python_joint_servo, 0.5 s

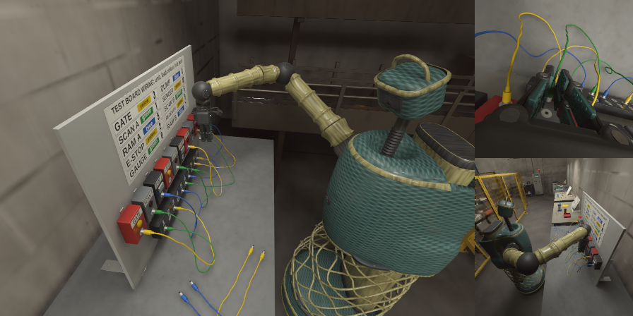R joints 130 39 58 91 -59 -88 43, 772 -229 245, -4 0 -100, 2 100 0, 12. Torso joints 485. Base. Camera 539 746 831, 6 -81 -58, -100 -10 2
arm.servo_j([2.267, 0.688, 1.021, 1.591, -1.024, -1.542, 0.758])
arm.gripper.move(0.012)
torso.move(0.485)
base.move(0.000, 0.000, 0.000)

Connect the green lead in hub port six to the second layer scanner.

arm.servo_j([2.260, 0.666, 1.020, 1.557, -1.018, -1.543, 0.746])
arm.gripper.move(0.000)
